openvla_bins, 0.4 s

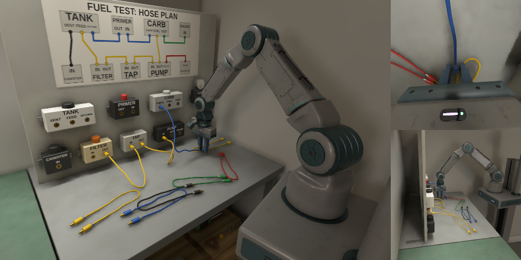R 37 89 1087, -1 91 40, -76 -27 59, 22. Camera 509, 4 -93 -37

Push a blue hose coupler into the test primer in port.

128 130 129 128 128 128 52
